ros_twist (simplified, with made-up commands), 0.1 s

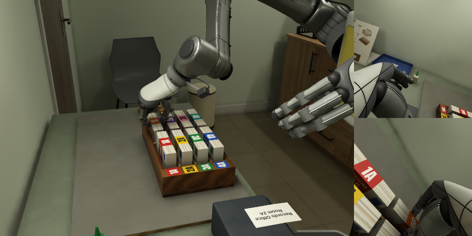R 657 -3 102, 5 -41 -91, 97 23 -5, 10, tips 16 32 134, 17 69 135, 7 49 68, -11 47 60. L 392 324 290, 45 -59 -67, -73 -68 10, 104, tips 9 10 133, 25 -112 135, 6 -113 135, -11 -113 131. Base. Camera 598 803 484, 0 -91 -42, -100 0 0

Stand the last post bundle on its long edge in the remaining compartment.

right_twist: {linear: {x: 0.000, y: 0.000, z: 0.000}, angular: {x: 0.00, y: 0.00, z: 0.00}}
right_gripper: {position: 0.000}
right_thumb: {thumb_x: -0.005, thumb_y: -0.036, thumb_z: 0.010}
right_index: {index_x: 0.002, index_y: 0.031, index_z: 0.012}
right_middle: {middle_x: 0.000, middle_y: 0.000, middle_z: 0.000}
right_ring: {ring_x: 0.000, ring_y: 0.000, ring_z: 0.000}
left_twist: {linear: {x: 0.000, y: 0.000, z: 0.000}, angular: {x: 0.00, y: 0.00, z: 0.00}}
left_gripper: {position: 0.104}
left_thumb: {thumb_x: 0.000, thumb_y: 0.000, thumb_z: 0.000}
left_index: {index_x: 0.000, index_y: 0.000, index_z: 0.000}
left_middle: {middle_x: 0.000, middle_y: 0.000, middle_z: 0.000}
left_ring: {ring_x: 0.000, ring_y: 0.000, ring_z: 0.000}
cmd_vel: {linear: {x: 0.000, y: 0.000}, angular: {z: 0.00}}
